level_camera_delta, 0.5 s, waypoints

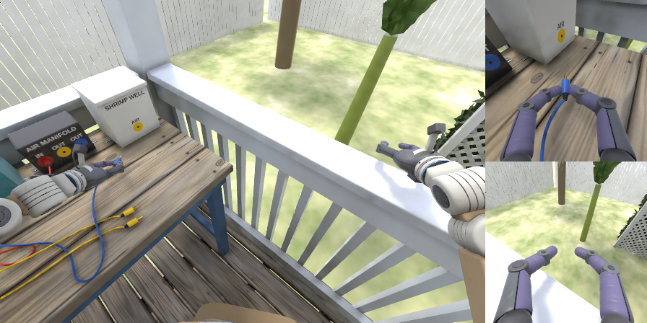R 399 392 407, 16 43 89, 99 -1 -17, 27, tips 0 -22 146, 0 22 147. L -397 504 441, 9 53 84, 99 0 -10, 8, tips 0 11 145, 0 -14 146. Base. Head 10 48. Camera 1379, 0 75 67, 100 0 0

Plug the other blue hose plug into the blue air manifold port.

R500500500500500500501t500500501i500500500 L459495519500457500492t500477487i500536478 B500500500
